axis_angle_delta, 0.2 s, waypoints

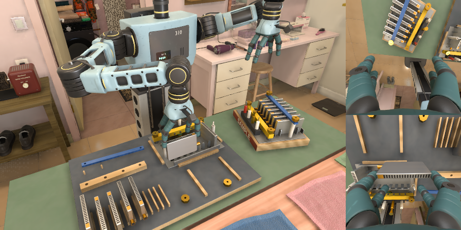R 478 -197 140, 0 -1 -100, -11 -99 1, 103, tips 19 -58 131, 19 61 131, -19 40 134, -19 -42 134. L 407 246 291, 0 0 -100, 0 -100 0, 112, tips 19 66 131, 19 -66 131, -19 -66 131, -19 66 131. Base. Camera 964 -510 607, -71 43 -56, 53 85 -3

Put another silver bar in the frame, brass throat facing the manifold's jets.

right position: -1.6 3.5 0.1; rotation: -0.07 0.05 1.00 32.4; gripper: 8.8; thumb: 0.0 0.6 0.1; index: 0.0 -1.0 0.2; middle: 0.0 1.0 -0.1; ring: 0.0 -1.0 -0.1
left position: 0.0 0.0 0.0; rotation: -0.48 -0.88 -0.06 0.1
